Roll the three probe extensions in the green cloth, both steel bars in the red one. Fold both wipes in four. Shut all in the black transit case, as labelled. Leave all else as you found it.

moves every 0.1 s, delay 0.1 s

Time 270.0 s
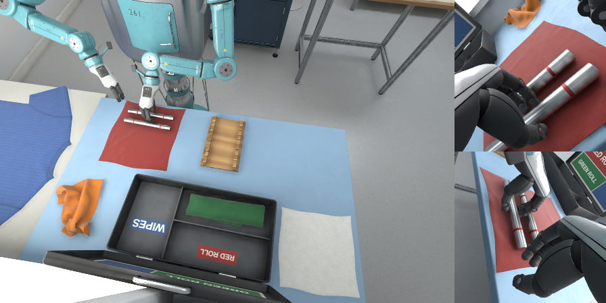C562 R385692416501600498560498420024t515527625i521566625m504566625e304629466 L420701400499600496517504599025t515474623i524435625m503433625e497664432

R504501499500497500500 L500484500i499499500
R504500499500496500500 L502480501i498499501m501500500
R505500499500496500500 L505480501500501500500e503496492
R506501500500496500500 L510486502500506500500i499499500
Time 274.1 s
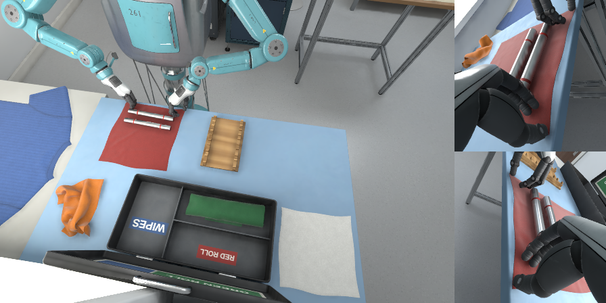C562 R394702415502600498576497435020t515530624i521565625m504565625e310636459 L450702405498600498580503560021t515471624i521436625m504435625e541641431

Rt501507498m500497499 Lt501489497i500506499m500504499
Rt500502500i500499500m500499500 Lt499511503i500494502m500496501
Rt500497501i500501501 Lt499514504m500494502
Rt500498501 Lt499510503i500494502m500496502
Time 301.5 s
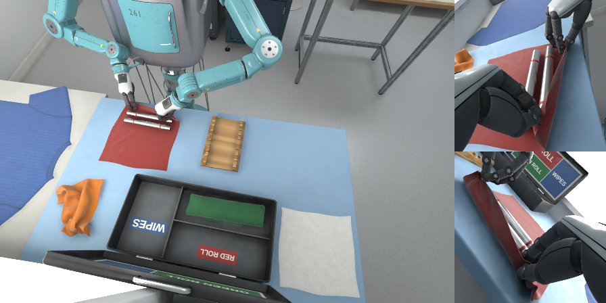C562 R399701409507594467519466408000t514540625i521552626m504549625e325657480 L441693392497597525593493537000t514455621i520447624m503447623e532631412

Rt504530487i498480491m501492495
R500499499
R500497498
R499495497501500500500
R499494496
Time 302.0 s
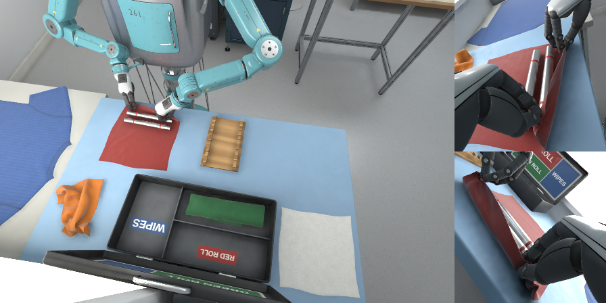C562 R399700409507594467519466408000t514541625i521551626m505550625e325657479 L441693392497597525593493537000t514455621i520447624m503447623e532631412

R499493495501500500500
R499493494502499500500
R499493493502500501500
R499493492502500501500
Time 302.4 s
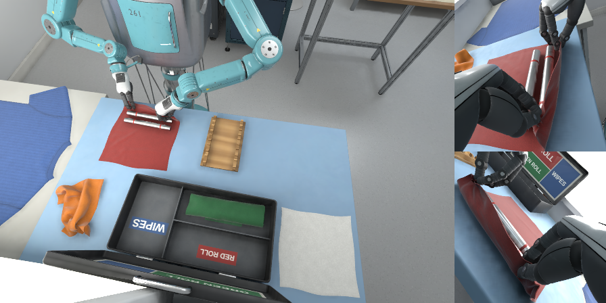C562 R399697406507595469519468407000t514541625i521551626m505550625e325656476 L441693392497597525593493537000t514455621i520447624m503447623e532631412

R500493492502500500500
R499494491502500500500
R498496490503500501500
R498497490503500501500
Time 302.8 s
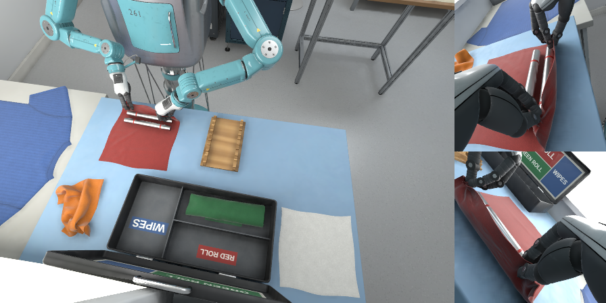C562 R398695403506596472519472406000t514541625i521551626m505550625e325656472 L441693392497597525593493537000t514455621i520447624m503447623e532631412

R499497490503500501500 L500501498501500500500
R499498490e500497487 L500501495503500500500
R499499489502500500500 L499501491504500499500
R498500489503500500500 L498501489506500499500
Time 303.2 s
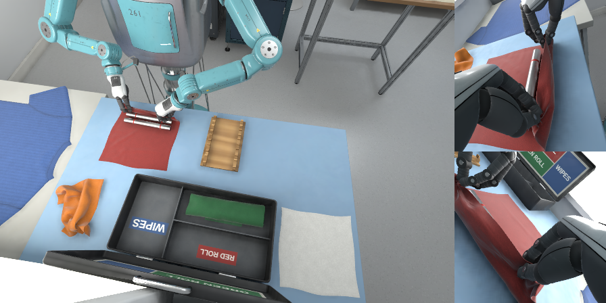C562 R398694399505597476519475405000t514541625i521552626m505550625e325655467 L441693391498596527593492536000t514455621i520447624m503447623e530631410

R499501489503500501500 L497501487507500499500
R499501490503500501500 L498502485507500499500
R498501490503500500500 L498502484508500499500
R498502490503500500500 L498502484508500499500
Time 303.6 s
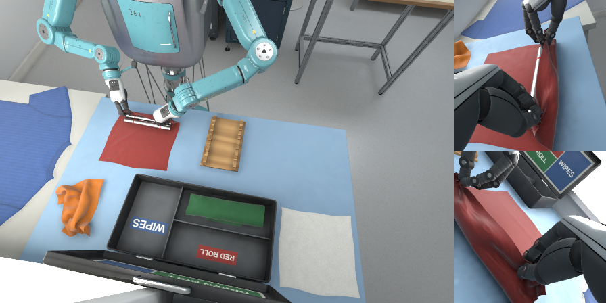C562 R397694394504598480520480404000t514541625i521552626m505550625e326654463 L440694385499593537593487535000t514454621i520447624m503447623e525631407

R499502489503500501500 L498502485508500498500
R499502490503500501500 L498503485508500498500
R499501490503500501500 L498503485508500499500m502508496
R498501490503500501500 L498503487508500499500
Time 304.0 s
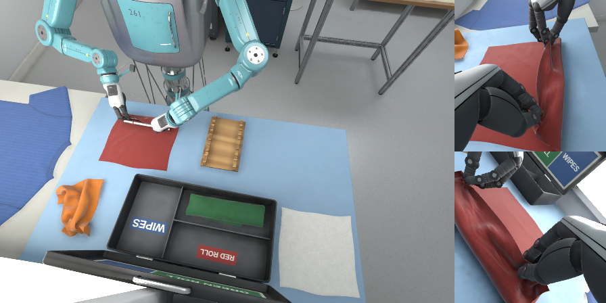C562 R396695390503599485520485403000t514541625i521552626m505550625e327654458 L439694379501587548592480533000t514454621i520447624m503447623e516632403

R499501490503500500500 L498503489507499499500
R499501491502500500500 L498503490506499499500
R499501494502500500500 L499502492504500499500
R499501496 L500501495503500499500
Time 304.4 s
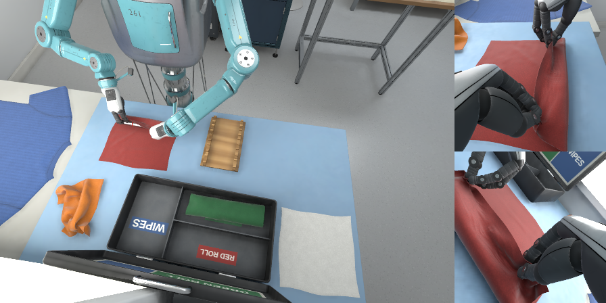C562 R396696386503599489520489403000t514541625i521552626m505550625e328653455 L439695375502582557592476531000t514455621i520447624m505447624e509633401

hold
hold
R500500500
hold
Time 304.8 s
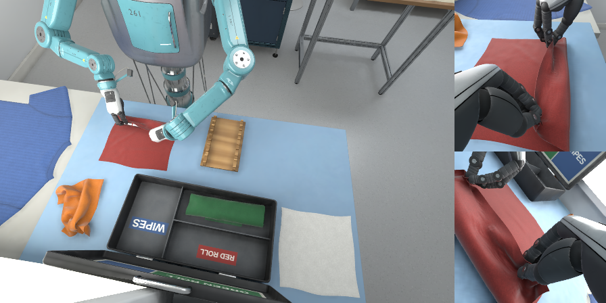C562 R396696386503599490520489403000t514541625i521552626m505550625e328653455 L439695374503581559592475531000t514455621i520447624m505447624e508633400

hold
R500500499t504528487i498481491 L499501499
R501500498t503522491i498486494m500494497 L499502499499500500500
R501500496499500500500t502506497i500498498m500503499 L500504498498500500500
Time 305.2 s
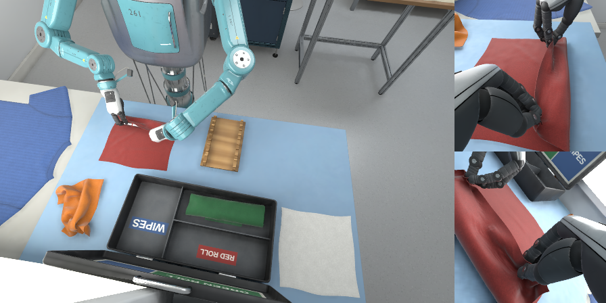C562 R396696385503599490520489403000t514541625i521552626m505550625e328653455 L438696374503581559592475531000t514455621i520447624m505447624e508633400

R500500495498500500500t501500499i501500499m500503500 L501505498498500500500
R500499493498500500500t501493499i502508500m500509500 L500504498498500501500
R501499493498500500500t501496500i500503500m500505501 Lt505476488m500508496
R501500492t501492500i500507499m500507500 L500501499t503486494i500511495m500503498
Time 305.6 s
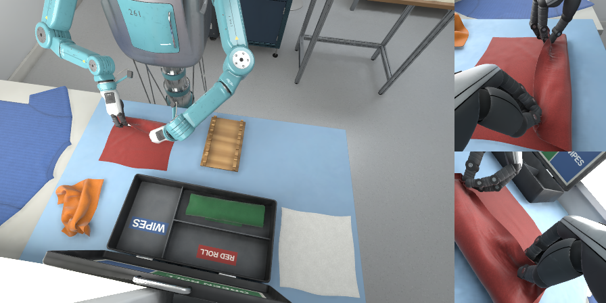C562 R396695383502599487520487403003t515538624i521556626m504556625e329653454 L438697373502583556592477531000t514455622i520447624m505447624e508634401

R501500492t500496500i500502499m500503500 Lt502505500i500497499m500493500
R501500492t500492500i500507500m500507500 Lt501519503i500487501m500487501
R500500492t500497500i500503500m500503500 Lt501520503i500485502m500487501
R500501492t500493500i500507500m500507500 Lm500492501
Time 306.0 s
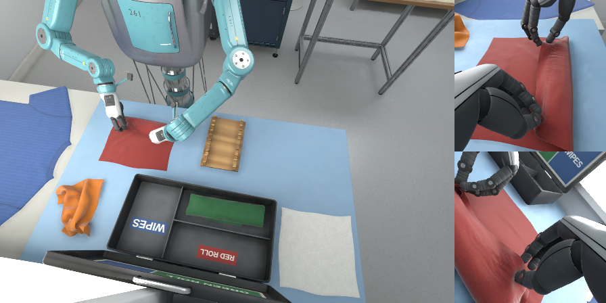C562 R396696380503599487520486403016t515531624i521562625m504563625e330653452 L438698373502583556592477531011t515465623i521440624m504437625e508634401

R500502493t500497500i500503500m500503500 Lt500505500
R500502493t500493500i500508500m500507500 Lt500501500i500499500
R500502493t500497500i500503500m500502500
R500503493t500493500i500507500m500507500 L501496496
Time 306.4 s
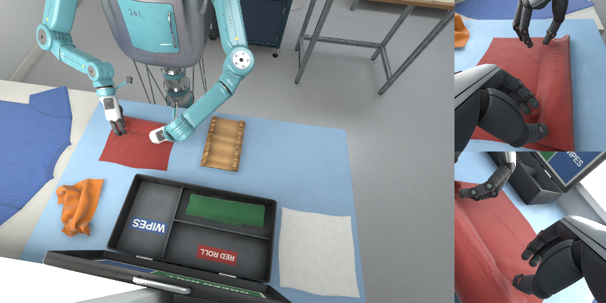C562 R396696376503599487520486403028t515525624i521569625m504569625e331653450 L438698373502583556592477531026t515474624i521432626m504432625e508634401

R499504493t500497500i500502500m500503500 L502492492t500502500i500498500m500499500
R499503493t500493500i500506500m500507500 L503488489498500500500
R500503493t500497500i500502500m500502500 L505486489495499500500t500502500i500498500m500498500
R500500494499500500500t500495500i500504500m500504500 L507488493491496501500t500503500i500497500m500497500e521490501
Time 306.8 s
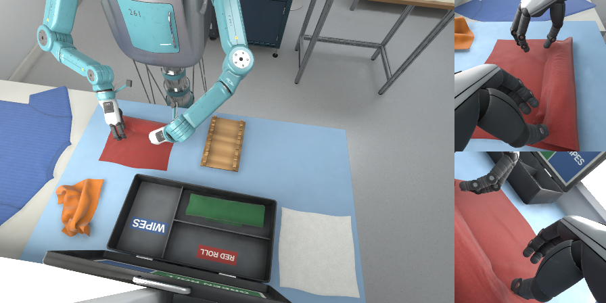C562 R396698373503599487520486403040t515519624i521574625m504575625e332653449 L439694369502584554592477532029t515475624i521431626m504431625e509631400

R500497495498501499500 L508490497488495501500i500498500
R500495496498502499500i500503500e499498498 L509491500487495501500t500504500i500496500m500496500
R500494498498502500500m500502500 L508491500487494502500t500502500i500498500m500498500
R500492499497501500500m500501500 L508492500487494502500t500505500i500495500m500495500
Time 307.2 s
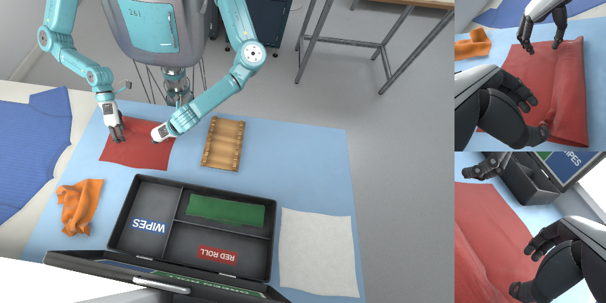C562 R396696371503599484518484403046t515516624i521577625m504577625e332652448 L443690367497592539589485542036t515479624i521427626m504427625e521628403

R501492499497501499500t500499500m500501500 L509492501486494501500t500502500i500498500m500498500
R501492499498502499500 L509491501486495501500t500506500i500495500m500495500
R500493499498502500500i500501500 L508491500486495502500t500502500i500499500m500498500
R500493498498502500500 L508492500487494502500t500506500i500495500m500494500
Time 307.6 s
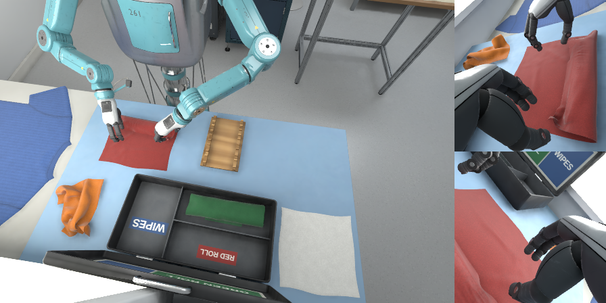C562 R396693371503598481516480403048t515515624i521578625m504579625e332653449 L446686366492598518586497551045t515483624i521423626m504423625e531625408

R500492498498501500500 L508492501487494501500t500502500i500498500m500498500
R501493499498501500500 L508492501488495501500t501505500i500495500m500495500
R500495499498501500500t500499500m500501500 L507494500489496501500t501502500i500498500m500499500
R501496500498501499500 L505496500492497501500t500504500i500496500m500496500
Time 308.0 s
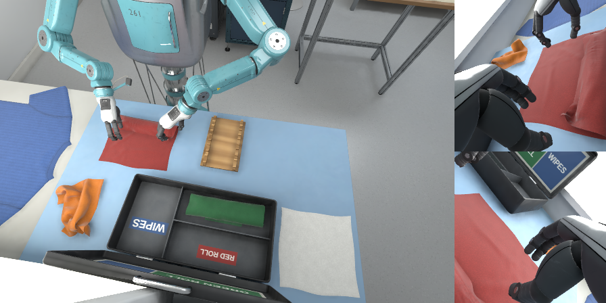C562 R396690370503597477514477404048t515515624i521579625m504579625e333653449 L449683366489599499581509558054t515487624i522419626m504418625e538625414

R500497500 L503497500494498501500t500503500
Lm500498500
hold
hold
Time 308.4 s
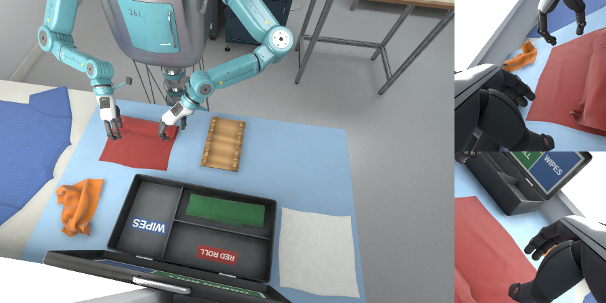C562 R396689370504597476513476404049t515515624i521579625m504579625e333653449 L450682366488599491580514559060t515490624i522416626m504416625e540626415

Rt501500500i500501500 L500500500
Rt516508501i500511500m500504501
Rt541527494i502533495m500521502
Rt552549478i504550483m500543497
Rt536564462i504546476m500560482
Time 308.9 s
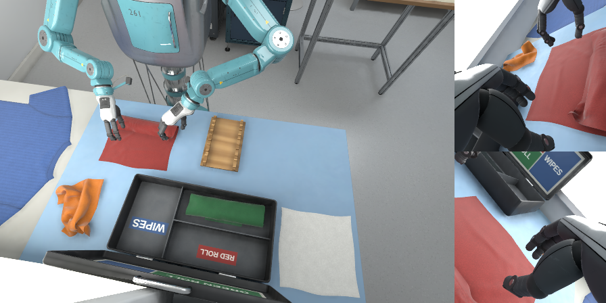C562 R396689370504597476513476404053t545530623i523602623m504594628e333653449 L450682366488599492580514559060t515491624i522416626m504416625e540626415

Rt499565455i503526482m500545481
Rt484543470i501512490
Rt489518486i501507493m500510491
Rt493506496m500506493
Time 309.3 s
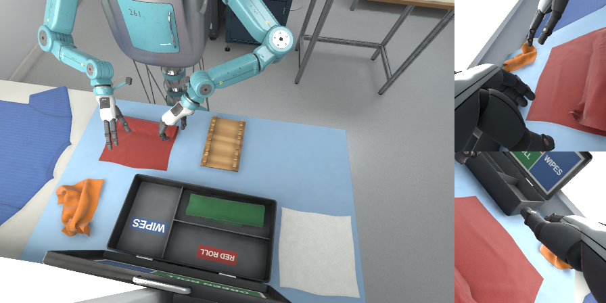C562 R396689370504597476513476404028t560601576i526640601m504647609e333653449 L451682366488599492580514559060t515491624i522416626m504416625e540626415

Rt496502500m500505494
R502502502499501500500
R503504505498502500500i500501499
R505508508497502500500t501499500
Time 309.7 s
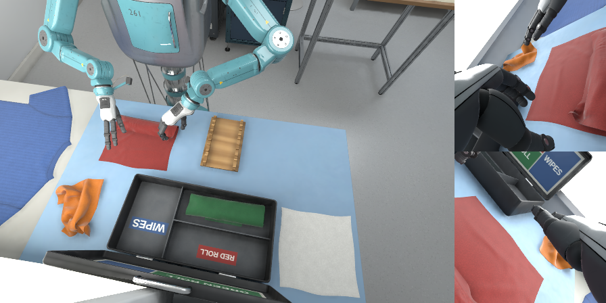C562 R397690370503597475512475404030t556603575i527643597m504653602e333654450 L450682366488599492580514559060t515491624i522416626m504416625e540626415

R507511510496502500500t501500499
R508514513495503500500t500501499
R509515515494504500500
R509515515494504500500
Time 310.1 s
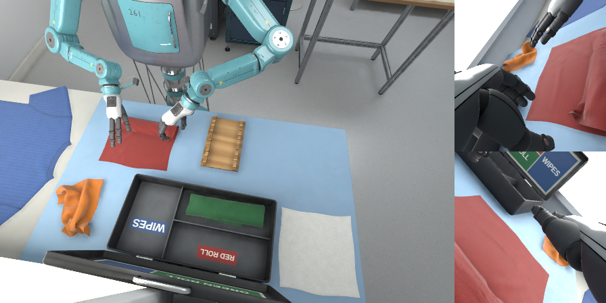C562 R400694375502595469508469405030t557604574i527644596m504653602e337659457 L450682366488599492580514559060t515491624i522416626m504416625e540626415

R509515515494504500500t498500500e510511515
R510515515494504500500t497501500
R510515515494504500500t496502500
R509516515495503499500t494502500
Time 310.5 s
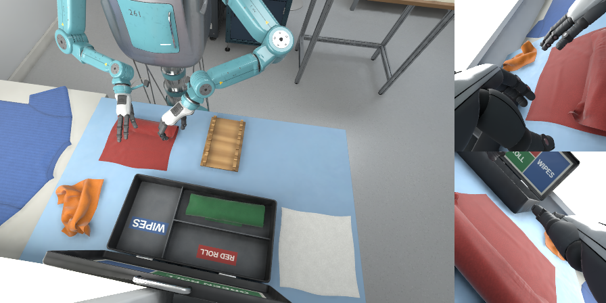C562 R404701381500592460503460408029t555604574i527644596m504653602e342664464 L450682366488599492580514559060t515491624i522416626m504416625e540626415

R508516514496503499500t499500500
R507517514497502500500t502499500
R506517513t504499500
R504517509t503499500
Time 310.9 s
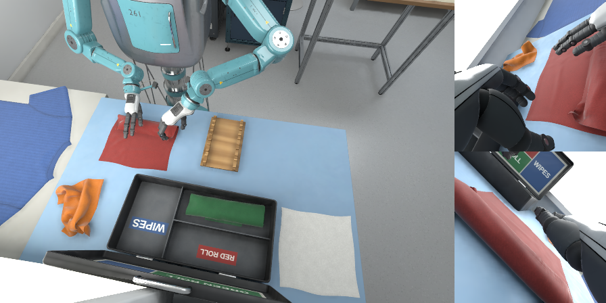C562 R407707387500589455499455411029t553605574i527644596m504653602e346667470 L451682366488599492580514559060t515491624i522416626m504416625e540626415

R501516505
R500513503
R500509501
hold
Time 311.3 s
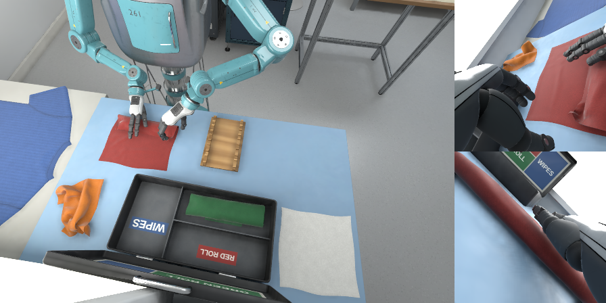C562 R408714389499589455499455411030t555604574i527644596m504653602e347668471 L451682366488599492580514559060t515491624i522416626m504416625e540626415

hold
R500500500
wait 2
R500500499
R500501497
R499501494
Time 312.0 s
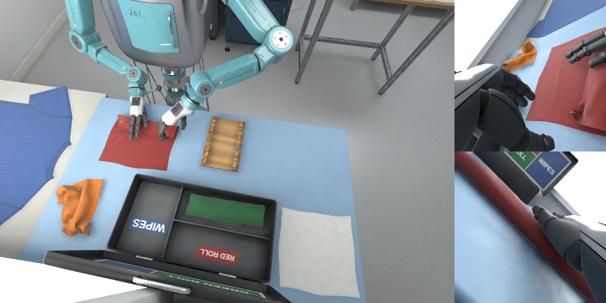C562 R408714389499589455499455411030t556604574i527644596m504653602e348668471 L450682366488599492580514559060t515491624i522416626m504416625e540626415

R499500492e499498492
R499500491
R498500490
R498500490
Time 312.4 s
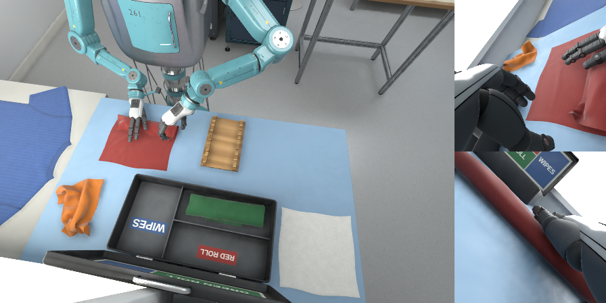C562 R408715385499589455499455411030t556604574i527644596m504653602e348667468 L450682366488599492580514559060t515491624i522416626m504416625e540626415

R498500490
R498500489
R498500489
R498500490
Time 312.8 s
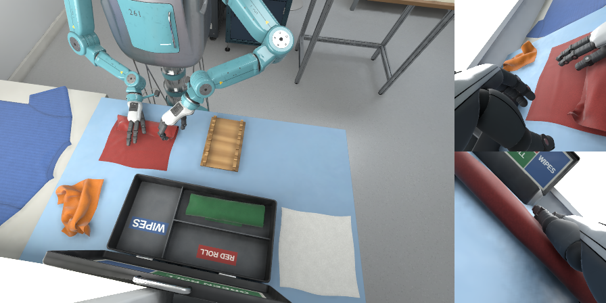C562 R407715381499589455499455411030t556604574i527644596m504653602e348667465 L450682366488599492580514559060t515491624i522416626m504416625e540626415

R499500490
R499500490
R498500490
R498500489
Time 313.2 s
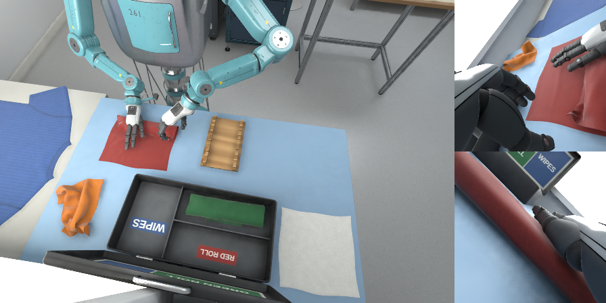C562 R406714376499589455499455411030t556604574i527644596m504653602e349666463 L450682366488599492580514559060t515491624i522416626m504416625e540626415

R498500489
R498500490
R499500490
R499500490
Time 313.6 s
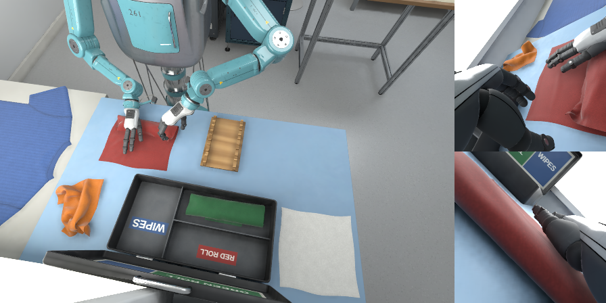C562 R405715372499589455499455411030t556604574i527644596m504653602e350666460 L450682366488599492580514559060t515491624i522416626m504416625e540626415

R498499490
R498499490e500496490
R499500489e500496490
R499500489
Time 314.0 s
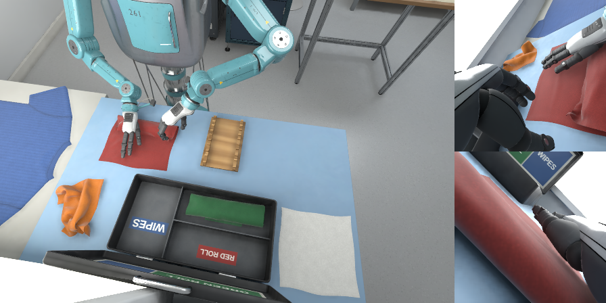C562 R404714367499589455499455411030t556604574i527644596m504653602e350664456 L451682366488599492580514559060t515491624i522416626m504416625e540626415

R498500490
R498499491
R498500492
R499500494
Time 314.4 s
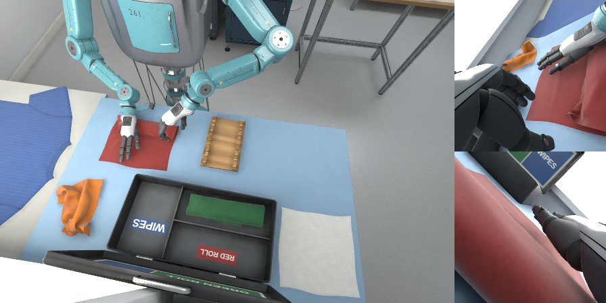C562 R404714363499589455499455411030t556604574i527644596m504653602e351664454 L450682366488599492580514559060t515491624i522416626m504416625e540626415

R500500496
hold
hold
hold
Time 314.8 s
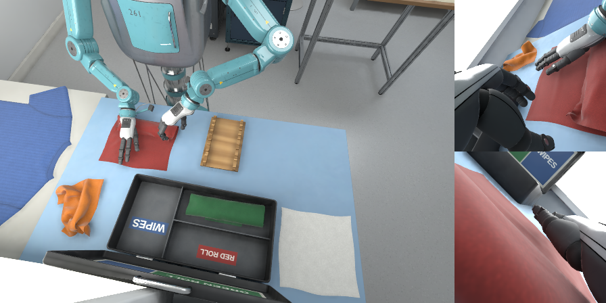C562 R404714362499589455499455411030t556604574i527644596m504653602e351664453 L450682366488599492580514559060t515491624i522416626m504416625e540626415

R500498502
R500496505499500500500
R501495509498500500500
R502495513
R503497517499500500500
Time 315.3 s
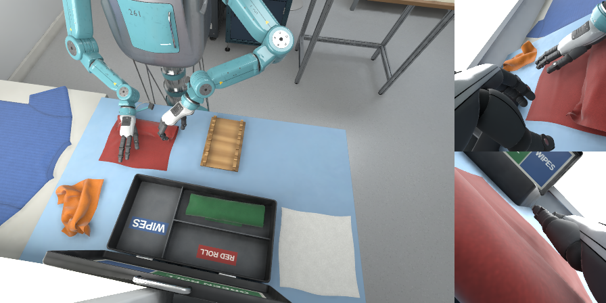C562 R404713365500589454499454411030t556604574i527644596m504653602e350664456 L450682366488599492580514559060t515491624i522416626m504416625e540626415

R503499520
R504500521
R504500522e495502512
R504500522
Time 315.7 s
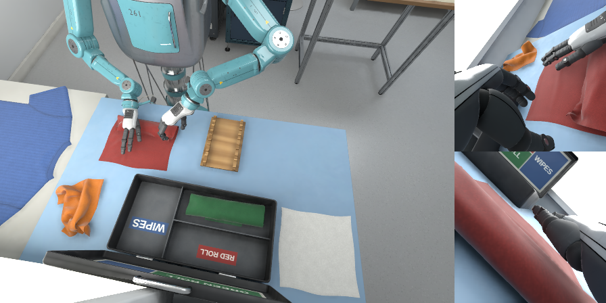C562 R405712373500588453499453412030t556604574i527644596m504653602e348666462 L450682366488599492580514559060t515491624i522416626m504416625e540626415

R503500521
R503500521
R503501521
R503505518
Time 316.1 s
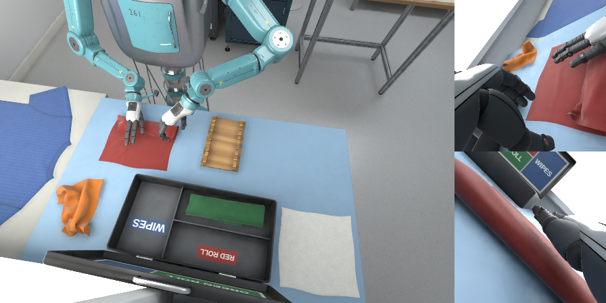C562 R407712382500588453499453412030t556604574i527644596m504653602e347667468 L451682366488599492580514559060t515491624i522416626m504416625e540626415

R502508513
R502509509
R501507505
hold
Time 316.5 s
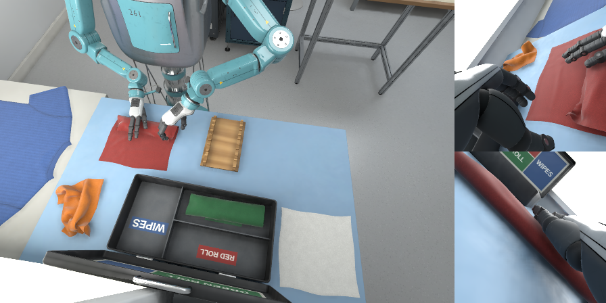C562 R408715388500588453499453412030t556604574i527644596m504653602e348668471 L451682366488599492580514559060t515491624i522416626m504416625e540626415

R499503499
R499502495
R498502493
R498502492t500499501
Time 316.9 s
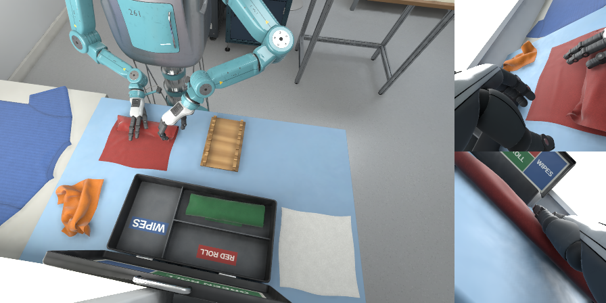C562 R408715387500588453499453412029t556604573i527644596m504653602e348667470 L451682366488599492580514559060t515491624i522416626m504416625e540626415

R498502491t500499502e500499491
R498502490
R497502489
R497502490
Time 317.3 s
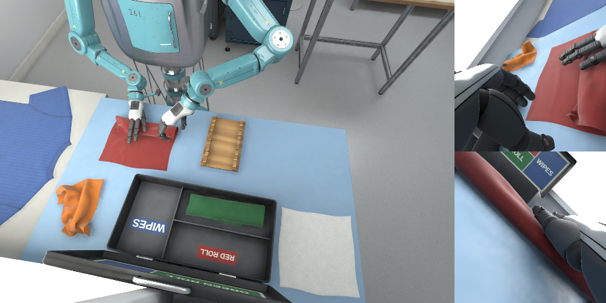C562 R407715383500588453499453412030t556604574i527644596m504653602e348667467 L450682366488599492580514559060t515491624i522416626m504416625e540626415

R497502490
R498503490
R498503490
R498503491
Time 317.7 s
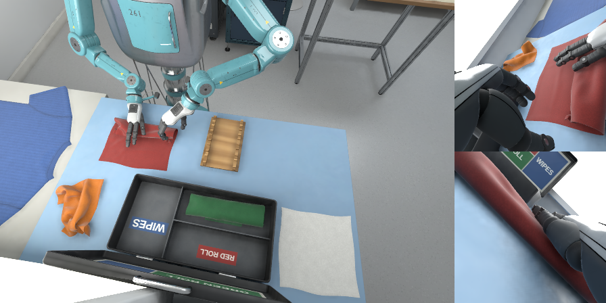C562 R407715379500588453499453412030t555604575i527644596m504653602e349667465 L450682366488599492580514559060t515491624i522416626m504416625e540626415

R498503492
R498503494
R498503496
hold
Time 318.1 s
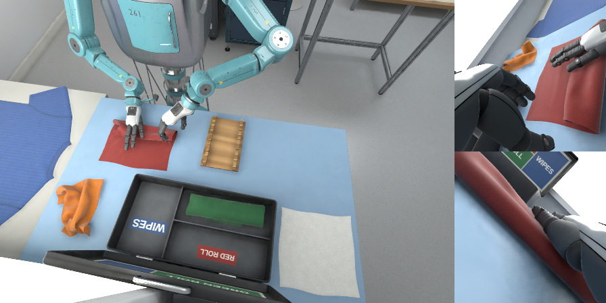C562 R406715376500588453499453412030t555604575i527644596m504653602e349666463 L451682366488599492580514559060t515491624i522416626m504416625e540626415

hold
Rt500500499
hold
R500503499
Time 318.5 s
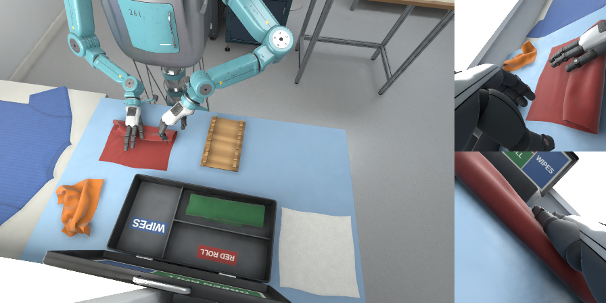C562 R406715376500588453499453412030t555604575i527644596m504653602e349666463 L451682366488599492580514559060t515491624i522416626m504416625e540626415

R500504498t499501500
R499504496t501500500
R498503493
R497503491
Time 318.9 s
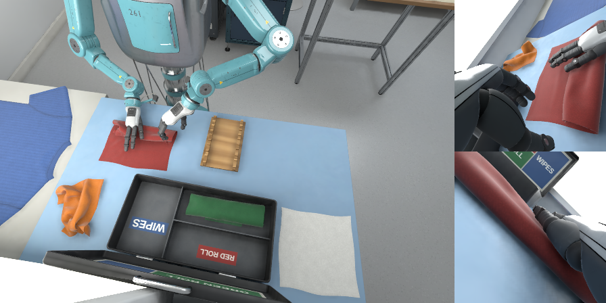C562 R406715375500588453499453412029t555604574i527644596m504653602e349666462 L451682366488599492580514559060t515491624i522416626m504416625e540626415

R497503489t501500500
R497503488
R497503488t501500500
R497503488t502499500
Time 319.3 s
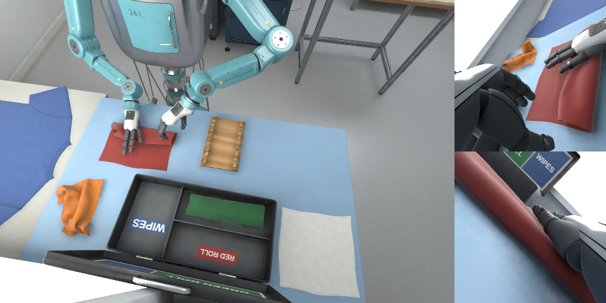C562 R405715370500588453499453412030t556604574i527644596m504653602e350666459 L451682366488599492580514559060t515491624i522416626m504416625e540626415

R497503487e502497490
R497503487e502496489
R498503488t499500501
R497503488
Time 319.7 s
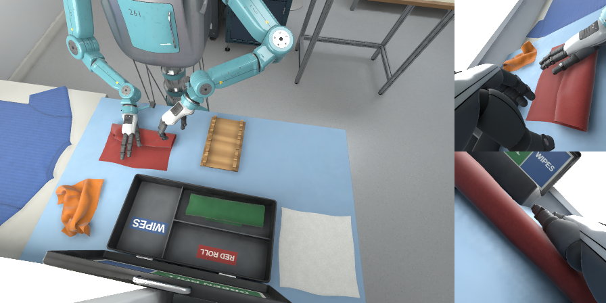C562 R404715365500588453499453412030t557603574i527644596m504653602e351664455 L450682366488599492580514559060t515491624i522416626m504416625e540626415

R497503487
R497503487
R497503487
R497503487
